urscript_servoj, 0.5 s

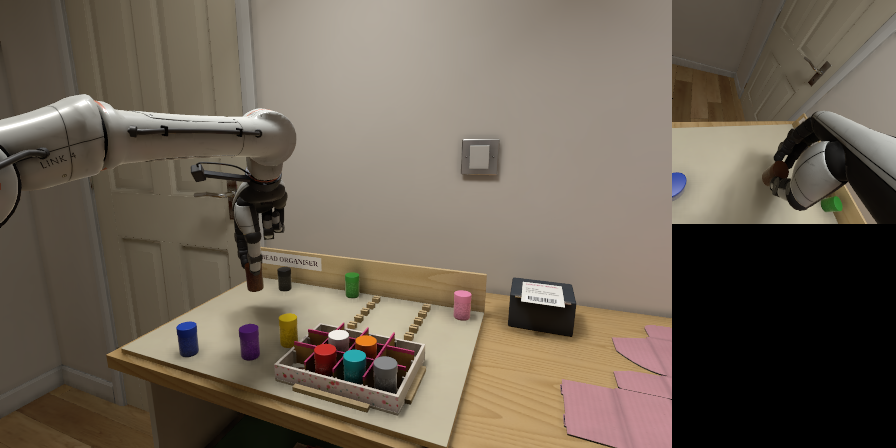R joints 8 6 85 10 79 -83, 629 39 150, 2 1 -100, 71 70 1, 25, tips 21 42 176, 34 88 178, 8 88 177, -14 60 80, -31 60 73. Torso joints 243. Base. Camera -26 -471 410, 88 42 -22, 43 -90 -2
servoj([0.1480, 0.1128, 1.4822, 0.1680, 1.3813, -1.4483])
rq_move(209)
set_thumb([0.021, 0.042, 0.176])
set_index([0.034, 0.088, 0.178])
set_middle([0.008, 0.088, 0.177])
set_ring([-0.014, 0.060, 0.080])
set_little([-0.031, 0.060, 0.073])
set_torso([0.243])
set_base([0.000, 0.000, 0.0000])

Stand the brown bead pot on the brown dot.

servoj([0.3956, -0.0036, 1.6126, 0.1577, 1.5548, -1.7335])
rq_move(237)
set_thumb([0.025, 0.076, 0.164])
set_index([0.031, 0.070, 0.172])
set_middle([0.008, 0.073, 0.170])
set_ring([-0.014, 0.062, 0.079])
